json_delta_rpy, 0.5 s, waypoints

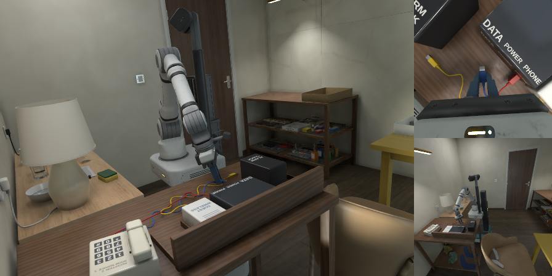R 119 545 60, -21 14 -97, 56 83 0, 16. Base. Camera 594 1357 479, -47 -84 -27, -85 51 -11

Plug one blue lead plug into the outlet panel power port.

{"arm": {"position": {"x": -1.4, "y": 5.5, "z": -10.0}, "rotation": {"roll": 0.3, "pitch": -0.4, "yaw": -38.2}, "grip": 0.00}}
